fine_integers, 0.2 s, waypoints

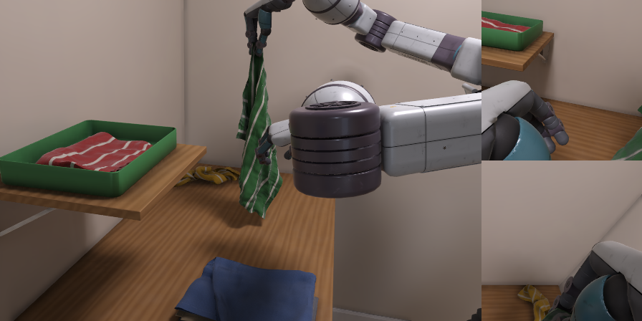R 711 -282 570, 7 -5 -100, 81 -59 9, 0, tips 21 47 154, 31 63 155, 6 60 154. L 601 -98 311, 25 -56 -79, -91 -41 0, 40, tips 21 -28 153, 30 -88 154, 6 -88 155. Base. Camera 468 974 669, 20 -92 -33, -97 -23 4
71099,-28186,57016,27297,13911,659,0,2098,4662,15371,3113,6304,15510,630,5965,15399,60138,-9806,31054,22505,-14462,7723,3994,2121,-2786,15304,3009,-8827,15445,571,-8815,15467,0,0,0

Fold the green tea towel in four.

71100,-28211,57022,27298,13910,656,0,2333,6270,14778,2936,5021,15037,651,5578,15191,60149,-9785,31033,22505,-14463,7723,3977,2143,-2817,15306,3005,-8764,15443,573,-8820,15463,2,1,1
